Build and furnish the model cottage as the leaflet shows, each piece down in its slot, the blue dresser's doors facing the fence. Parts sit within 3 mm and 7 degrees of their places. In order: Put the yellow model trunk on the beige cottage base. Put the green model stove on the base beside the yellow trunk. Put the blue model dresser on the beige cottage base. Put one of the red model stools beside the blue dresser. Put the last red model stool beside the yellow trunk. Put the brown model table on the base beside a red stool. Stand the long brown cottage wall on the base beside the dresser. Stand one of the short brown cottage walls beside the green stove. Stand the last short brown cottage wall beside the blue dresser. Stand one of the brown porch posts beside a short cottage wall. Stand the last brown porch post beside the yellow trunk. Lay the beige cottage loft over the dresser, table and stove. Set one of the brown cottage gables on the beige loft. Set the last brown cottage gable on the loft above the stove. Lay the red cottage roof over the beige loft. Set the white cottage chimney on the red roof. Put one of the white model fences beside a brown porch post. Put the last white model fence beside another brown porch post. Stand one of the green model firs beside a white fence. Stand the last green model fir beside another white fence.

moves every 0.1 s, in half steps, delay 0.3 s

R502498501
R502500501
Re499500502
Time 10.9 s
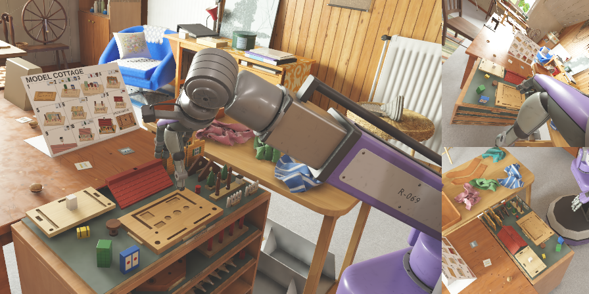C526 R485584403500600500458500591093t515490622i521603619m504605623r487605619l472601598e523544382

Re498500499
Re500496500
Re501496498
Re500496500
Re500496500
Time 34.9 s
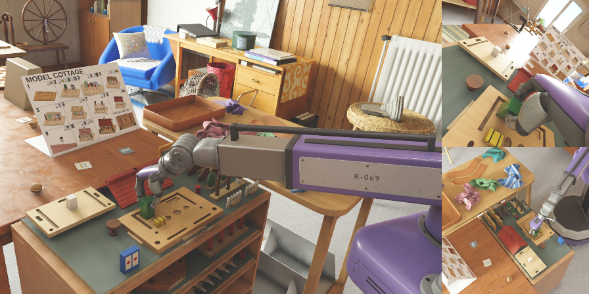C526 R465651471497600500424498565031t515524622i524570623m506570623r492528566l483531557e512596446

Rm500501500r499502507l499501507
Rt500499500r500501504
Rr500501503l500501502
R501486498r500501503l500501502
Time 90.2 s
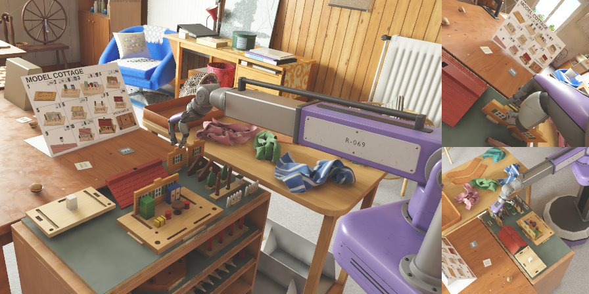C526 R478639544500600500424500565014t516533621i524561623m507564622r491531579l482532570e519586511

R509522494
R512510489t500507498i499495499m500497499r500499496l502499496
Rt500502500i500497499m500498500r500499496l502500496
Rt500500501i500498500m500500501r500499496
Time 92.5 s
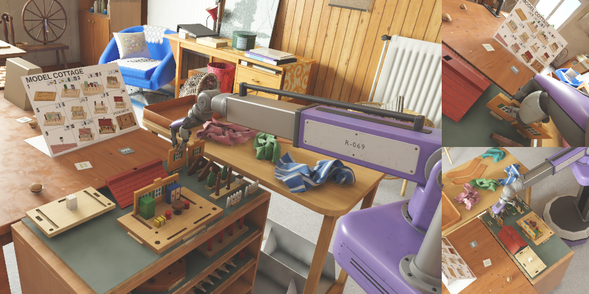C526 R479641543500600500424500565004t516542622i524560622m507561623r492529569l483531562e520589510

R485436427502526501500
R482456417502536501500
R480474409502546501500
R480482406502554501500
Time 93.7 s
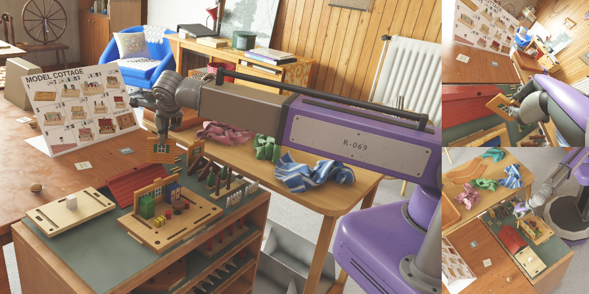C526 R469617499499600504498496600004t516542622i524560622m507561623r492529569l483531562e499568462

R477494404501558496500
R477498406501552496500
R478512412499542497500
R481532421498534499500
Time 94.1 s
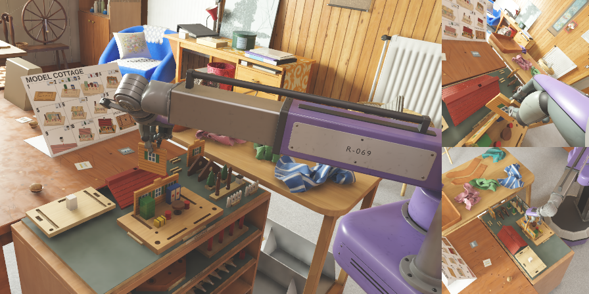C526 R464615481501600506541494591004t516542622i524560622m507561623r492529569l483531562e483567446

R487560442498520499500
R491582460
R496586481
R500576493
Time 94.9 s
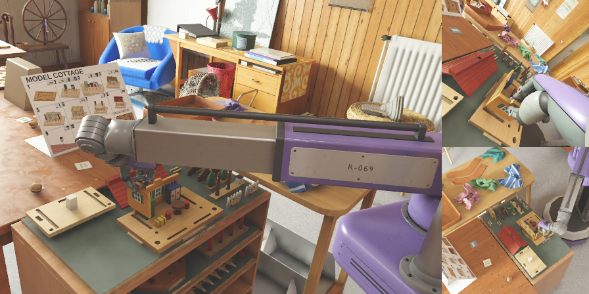C526 R459635460505600506565492575004t516542622i524560622m507561623r492529569l483531562e467583430

hold
hold
hold
hold
hold
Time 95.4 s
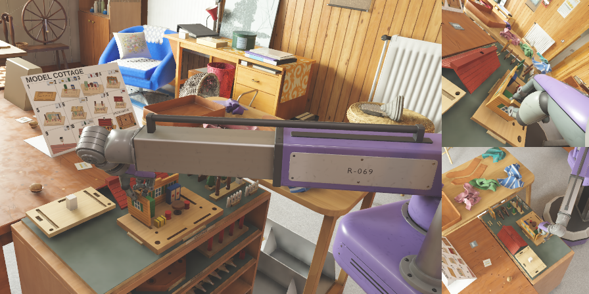C526 R459639460505600506565493576004t516542622i524560622m507561623r492529569l483531562e467588430

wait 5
R508500506493502503500
R512502511488504506500
R516504516487506508500
R515504513487506508500
R510506510
R505506503
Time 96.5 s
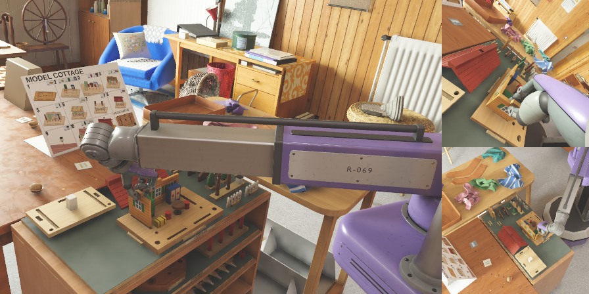C526 R460640461502600501567498575004t516542622i524560622m507561623r492529569l483531562e468588432

R502508501
R503508499
R503510499
R503512499
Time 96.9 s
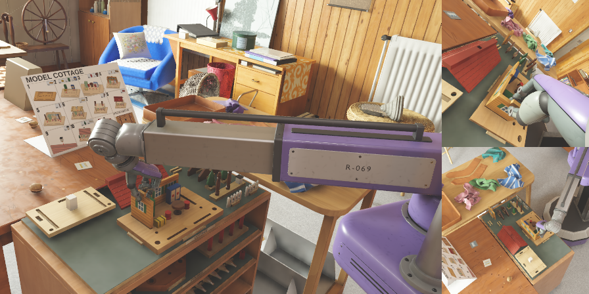C526 R462642463499600496568503573004t516542622i524560622m507561623r492529569l483531562e471587436

hold
hold
R502498501
hold
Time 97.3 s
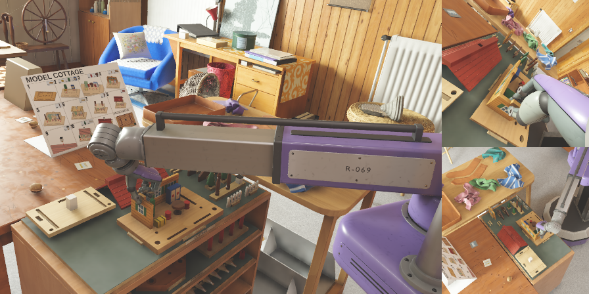C526 R462644463499600496568503573004t516542622i524560622m507561623r492529569l483531562e471589436

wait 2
Rt501504498i500497499m500498499r500500499
Rt500499500i500499500m500501500r500500501l501500500
Ri500501500r499500500l500500499
Rm500501500r500500499l499500500
Rt500499500i500502500m500501500r500500499l500500501
Ri500502500m500502500l500500501
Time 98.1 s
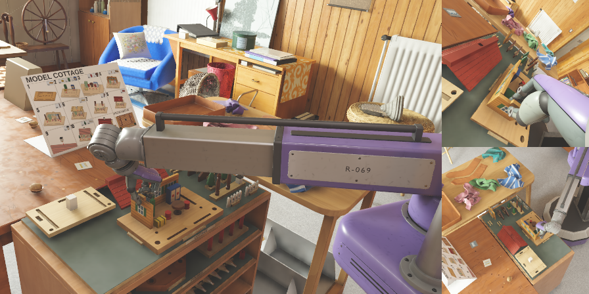C526 R462644463499600496568503573005t516541622i524560622m507562623r492529570l483531562e471590437

Rt500494500i500505500m500505500r500500501
Rt500489500i500508500m500507500r500501503l501500504
Rt500488500i500508500m500507500
Ri500505500m499503499r499501503l501500505
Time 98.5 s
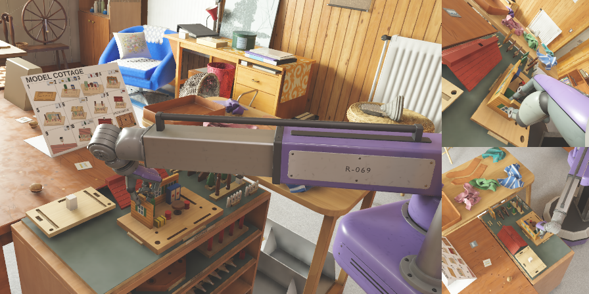C526 R462644463499600496568503573009t516539622i524563623m507564623r492529569l482530562e471590437

Ri500501500m499500499r499501503l500501502
Ri500498500r499501503l500501503
Rm500499500r500501503
R503498502l500501502
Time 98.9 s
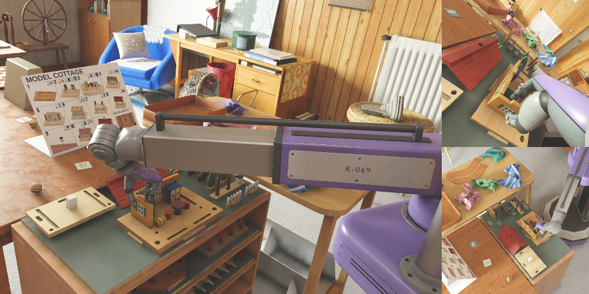C526 R462644463499600496568503573028t515527622i524571623m506570623r492530574l483530566e471590437

R505486503r500500502l500501502
R504466501l500501502
R506450512l500501502
R513444531500498500500
R520456555500490500500
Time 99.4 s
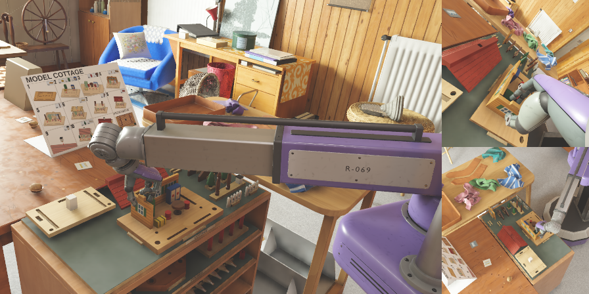C526 R462643463499600496568503573027t515527622i524569623m506569623r491531578l482532569e471589437

R525474576500478500500
R530490591502468501500
R532496598502460501500
R534496599502452501500
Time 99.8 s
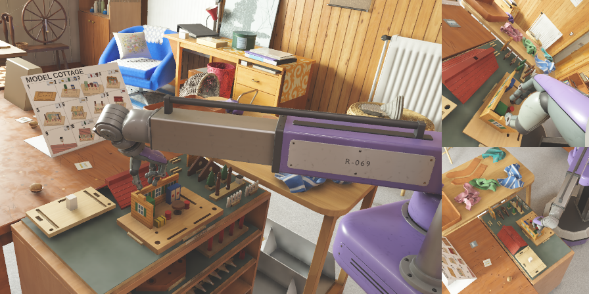C526 R464634471500600496565503576027t515527622i524568623m506569623r491531578l482532570e473581441

R534496602503446499500
R534496602504444501500
R534496599503442502500
R534496599503440502500
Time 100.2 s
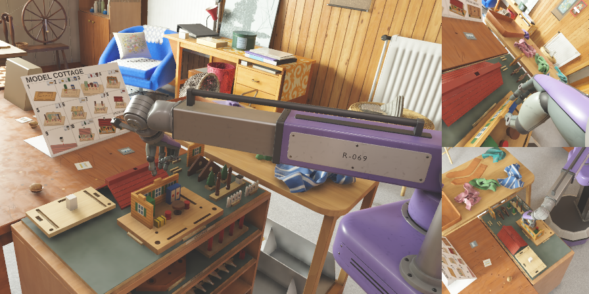C526 R470633490501600496540504592027t515527622i524568623m506569623r491531578l482532570e485580454

R534496599503440502500
R535496597503440502500
R534496599502440504500
R536496600502440504500
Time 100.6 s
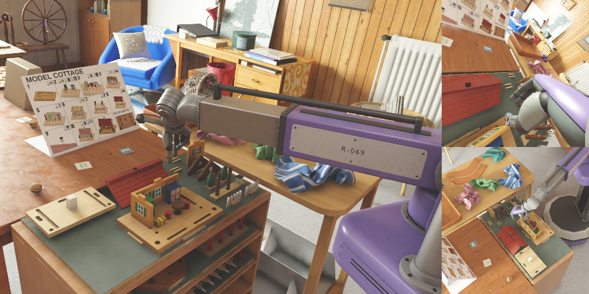C526 R477633510502600498501502600027t515527622i524568623m506569623r491531578l482532570e500580469

R534496602502442504500
R534496602502444504500
R535496604502448504500
R533496596501454503500
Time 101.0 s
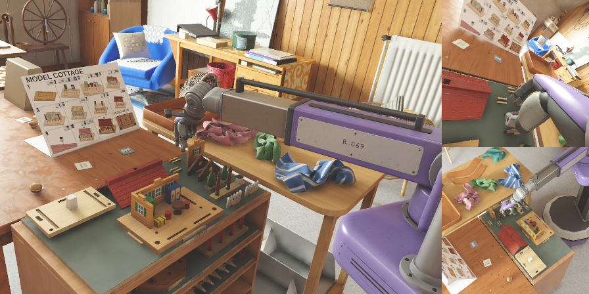C526 R483632530502600499461502592027t515527622i524568623m506569623r491531578l482532570e515580487

R532496590501462503500
R528500580501472503500
R526508569501482503500
R519520550502490501500
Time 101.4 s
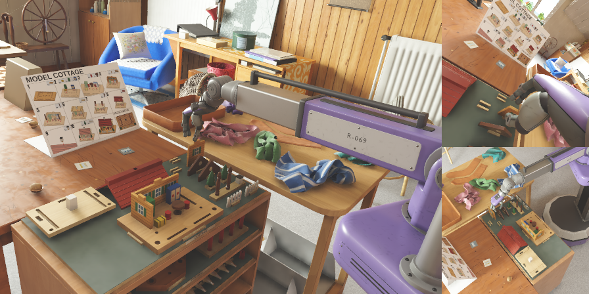C526 R490632549501600500432501574027t515527622i524568623m506569623r491531578l482532570e527580510

R511528530
R506524512
R505512503
hold
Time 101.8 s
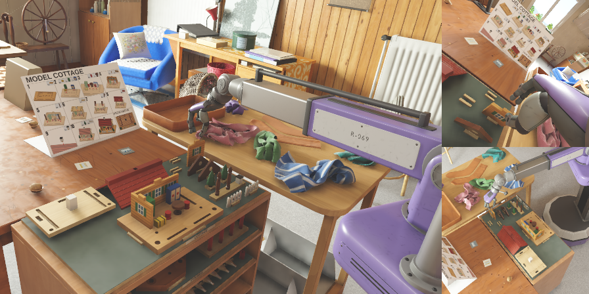C526 R494635562500600500424500565027t515527622i524568623m506569623r491531578l482532570e532582526

hold
hold
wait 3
R503500499t500504500i500497500m500497500
R503502499t500505500i500495500m500495500
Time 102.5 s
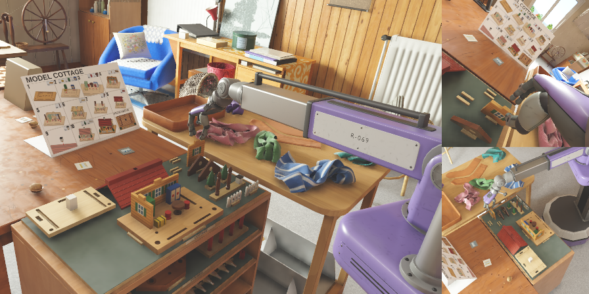C526 R494638563500600500424500565027t515527622i524568623m506569623r491531578l482532570e533585527

R503504499t500505500
R501506498t499504500i500496500m500495500
R501516498498498499500t500510497i499495499m500496498r500500498l501500499
R503526499t500501500i500499500m500499500r500500499l500500501
R503532499t501505498i500498499m500498499l501500500
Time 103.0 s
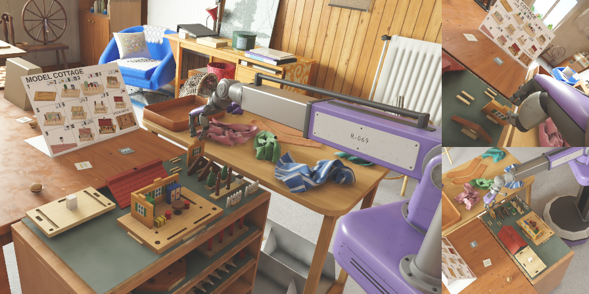C526 R494639563500600500424500565018t516531622i524564623m506565623r491531578l482532570e533586527

R504532498t501511496i499494499m500494498r500499496l501500498
R507522493t500499500i500501500m500501500r499500500l500500501
R514510490t500504499i500499500m500499500r500500498l500500499
Rt499492503i501503501m500503502r500500502l500501502
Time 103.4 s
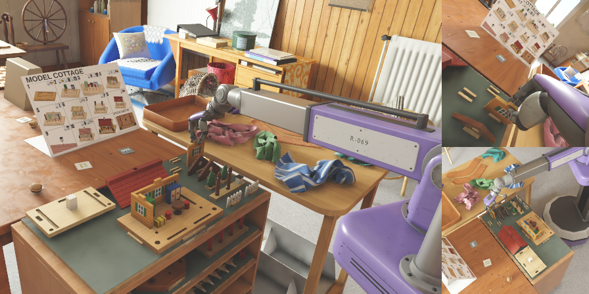C526 R494644563501600500424501565010t516537621i524561622m506562622r491531578l482532570e532590528

Rt499494502m500501501r500500501
Rt499493502i500502500
Rt500498500
hold
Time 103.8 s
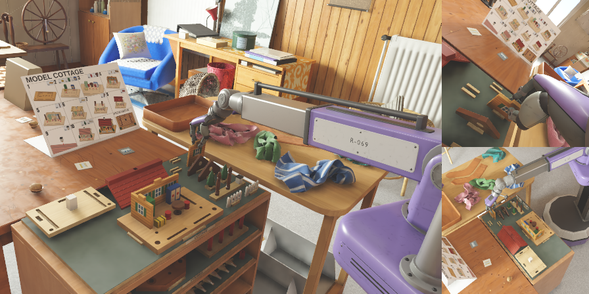C526 R495647562501600500424501565010t515537621i524561623m506562622r491531578l482532569e534593526

Rt503515497
hold
Ri500499500
Rt501508497i500499500
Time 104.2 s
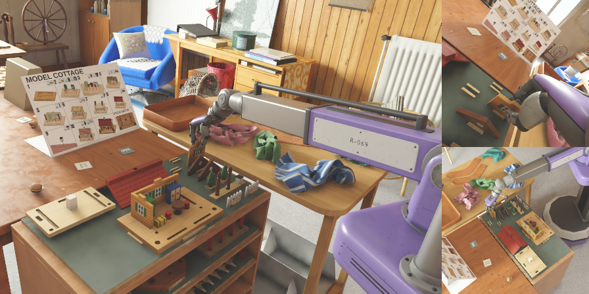C526 R495647562501600500424501565014t515533622i524563623m506562623r491531578l482533570e534593526

Rt501511496
R502498497t502514494
Rt502516492
Rt502516491
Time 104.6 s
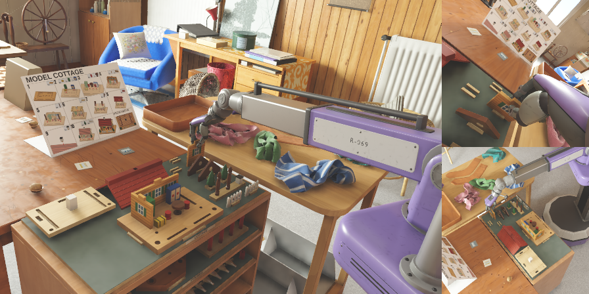C526 R495647562501600500424501565005t517544620i524564623m506564623r491531578l482533570e534593526

Rt502516490
hold
hold
R503476499
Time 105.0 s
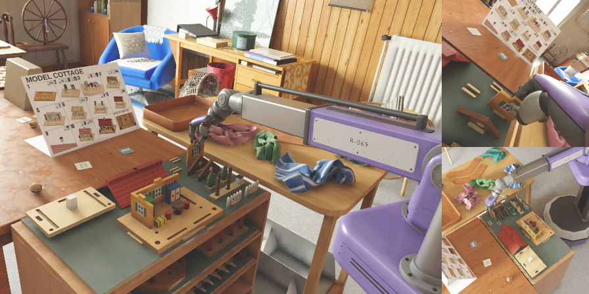C526 R495647561501600500424501565003t517548619i524567623m506566624r491531578l482533570e534593526

R503452499
R503422499
R502406494
R501404477501506503500
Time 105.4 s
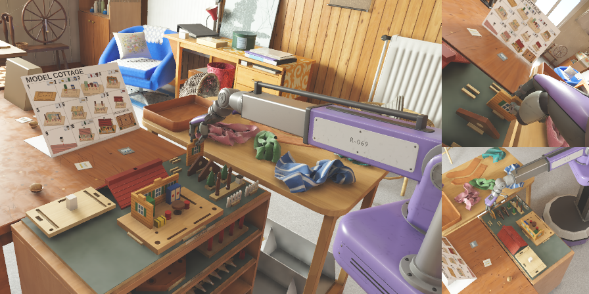C526 R495645561501600500424501565003t517550618i525568623m507568624r491531578l482533570e534592526

R499420456502512501500
R499448438502524501500
R497474430500536500500
R496498424502548501500
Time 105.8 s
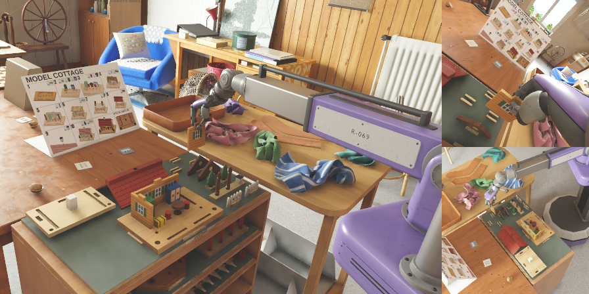C526 R495628559500600500425500567003t517550618i525568624m507568624r491531578l482533570e534578524

R494508421502558501500
R494516421502564501500
R496518422502568501500
R496520424503568499500
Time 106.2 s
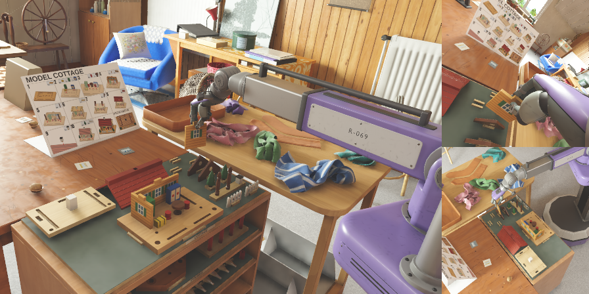C526 R494624545499600501446499584003t517550618i525568624m507568624r491531578l482533570e531573507

R497518427504568498500
R495518426504570498500
R496518424504570498500
R495520423501568498500
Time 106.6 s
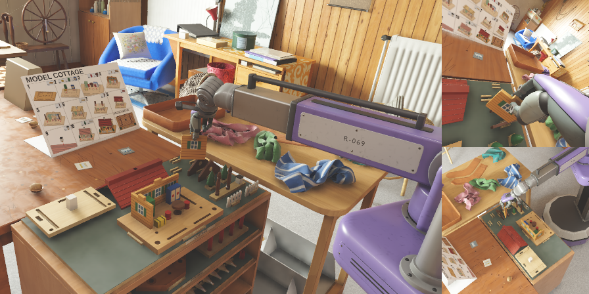C526 R493627530499600503489497599003t517550618i525568624m507568624r491531578l482533570e522576487

R494522421501564498500
R493520425501556498500
R496518429501550496500
R497518437499536497500
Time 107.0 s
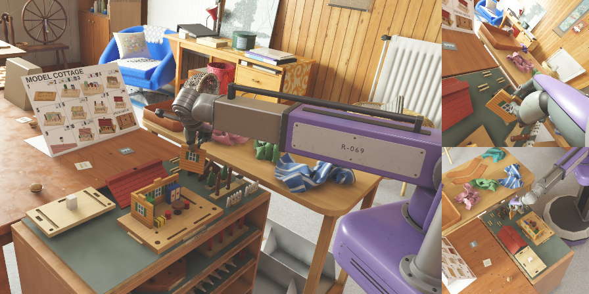C526 R492631515501600506535494593003t517550618i525568624m507568624r491531578l482533570e509580473

R496520442499526497500
R498524457498514499500
R499526473
R500518486
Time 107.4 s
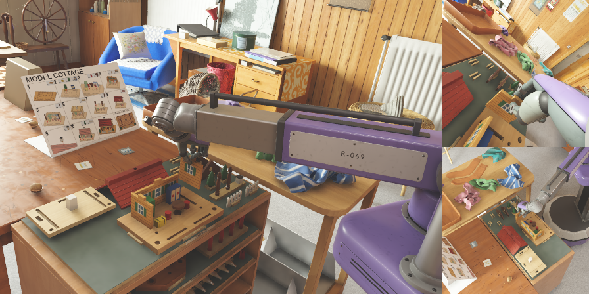C526 R491635501504600507562493578003t517550618i525568624m507568624r491531578l482533570e498584464

hold
R501500498
hold
hold
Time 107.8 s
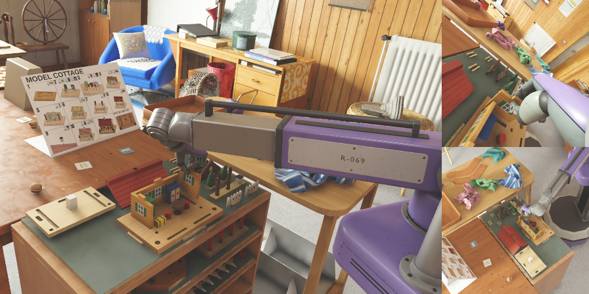C526 R490639496504600506565493575003t517550618i525568624m507568624r491531578l482533570e496588460

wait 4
R499500497
R499504494501500498500
R497506493499498497500
R497506493499498497500
R497506493501498498500
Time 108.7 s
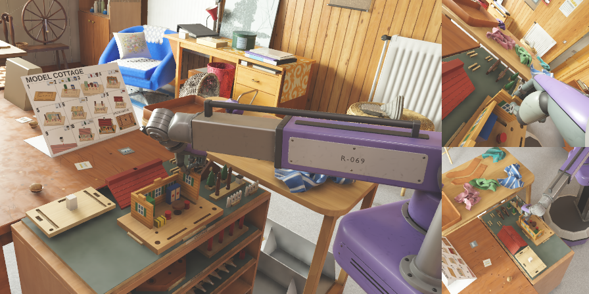C526 R490640496505600506565493576003t517550618i525568624m507568624r491531578l482533570e496588460

R497506493
R499506494
R501506498
R503506499
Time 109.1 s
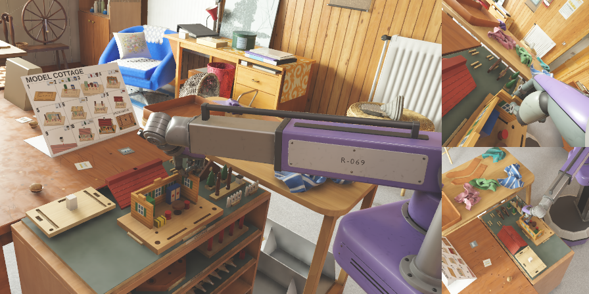C526 R489641495506600506564491576003t517550618i525568624m507568624r491531578l482533570e495590458

R503506499
R501510498
R501512498
R503508499
